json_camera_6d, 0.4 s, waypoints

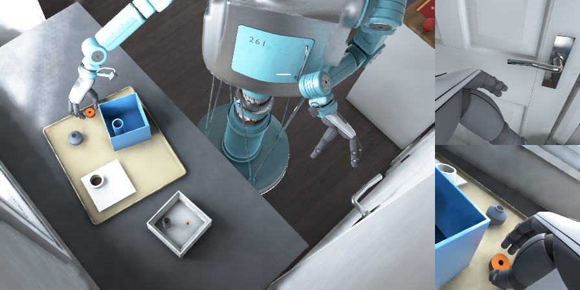R -440 -117 1577, 9 56 82, -76 57 -31, 39, tips 15 20 124, 21 74 125, 4 74 125. L 334 38 1319, -17 91 38, -98 -19 1, 96, tips 15 12 123, 21 -106 124, 4 -106 125. Base. Camera 1460, 7 -40 -92
{"right": {"position": [-0.440, -0.117, 1.577], "rotation": [0.643, 0.596, -0.481, -0.760, 0.573, -0.306], "gripper": 0.039, "thumb": [0.015, 0.020, 0.124], "index": [0.021, 0.074, 0.125], "middle": [0.004, 0.074, 0.125]}, "left": {"position": [0.334, 0.038, 1.319], "rotation": [-0.086, 0.374, -0.923, -0.981, -0.195, 0.013], "gripper": 0.096, "thumb": [0.015, 0.012, 0.123], "index": [0.021, -0.106, 0.124], "middle": [0.004, -0.106, 0.125]}, "base": [0.000, 0.000, 0.000]}

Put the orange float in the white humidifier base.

{"right": {"position": [-0.440, -0.114, 1.586], "rotation": [0.642, 0.599, -0.479, -0.761, 0.573, -0.303], "gripper": 0.026, "thumb": [0.015, 0.026, 0.124], "index": [0.021, 0.066, 0.125], "middle": [0.004, 0.066, 0.125]}, "left": {"position": [0.334, 0.038, 1.319], "rotation": [-0.086, 0.374, -0.924, -0.981, -0.195, 0.013], "gripper": 0.096, "thumb": [0.015, 0.012, 0.123], "index": [0.021, -0.106, 0.124], "middle": [0.004, -0.106, 0.125]}, "base": [0.000, 0.000, 0.000]}
